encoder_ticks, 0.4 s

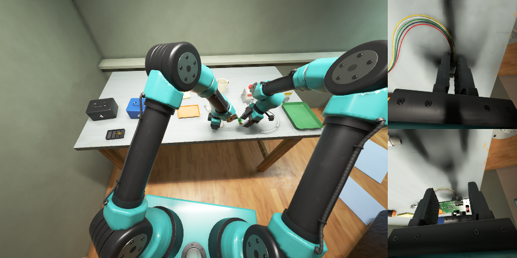R joints 0 40 102 7 43 -103, 592 -216 76, -7 42 -91, -99 -16 0, 49. L joints -30 54 106 -33 33 143, 573 -52 25, 1 -1 -100, -99 11 -1, 12. Camera 43 10 692, 59 8 -80, 13 -99 0
2043,2498,3209,2125,2534,873,49,1711,2667,3258,1677,2425,3673,12

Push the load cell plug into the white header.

2003,2505,3238,2145,2489,908,39,1745,2609,3205,2033,2448,3342,9
